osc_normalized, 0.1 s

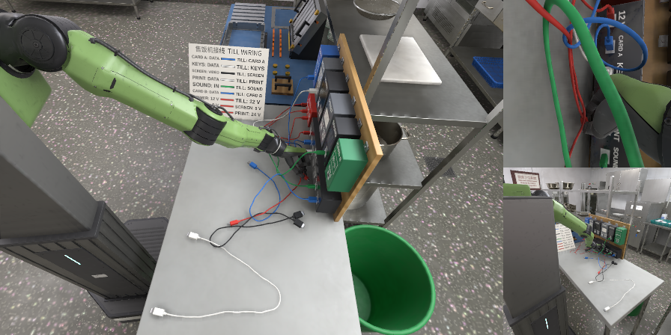R 67 -783 839, -64 -37 -67, 50 -87 0, 0, tips 7 36 124, 17 55 126, 6 44 68, -10 41 60. Base. Camera -481 -505 1628, 60 -9 -79, -11 -99 2

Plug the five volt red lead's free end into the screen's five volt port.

[0.001, 0.002, 0.064, -0.038, 0.025, 0.000, 1.00, -0.007, -0.038, 0.021, -0.007, 0.034, 0.021, 0.000, 0.000, -0.006, 0.000, 0.003, -0.009, 0.000, 0.000, 0.000]
